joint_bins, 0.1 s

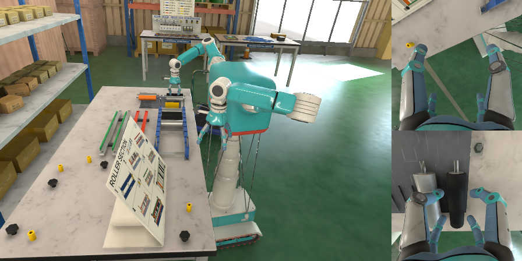R joints 106 118 -128 122 -89 65 -16, 276 -524 898, 1 0 -100, -82 -57 -1, 65, tips 0 -40 124, 40 0 123, 0 39 123, -39 0 123. L joints 96 116 -79 133 -65 92 -41, 275 420 1067, 0 0 -100, 21 -98 0, 126, tips 0 73 123, 73 0 123, 0 -73 123, -73 0 123. Torso joints 425. Base. Camera 586 1228 1586, -24 -84 -49, -97 24 6

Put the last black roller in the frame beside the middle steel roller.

125 125 125 127 127 122 129 133 128 128 128 128 128 128 128 128 128 128 128 128 128 128 128 128 128 128 128 255 128 128 128 128 128 128 128 128 128 128 128 128 128 128 128 128
